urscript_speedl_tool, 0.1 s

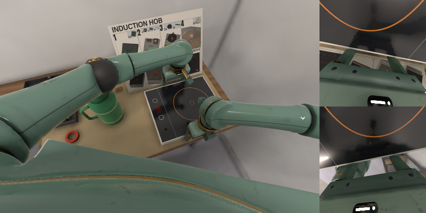R 158 545 160, 0 100 -2, 95 1 32, 90. L 66 544 426, -5 99 11, -95 -1 -32, 90. Base. Camera 586, 0 88 47, 100 0 0

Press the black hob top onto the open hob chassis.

speedl(in_tool([0.000, 0.000, 0.000, 0.00, 0.00, 0.00]), a=5) # right
rq_move(46) # right
speedl(in_tool([0.000, 0.000, 0.000, 0.00, 0.00, 0.00]), a=5) # left
rq_move(46) # left
set_base([0.000, 0.000, 0.00])
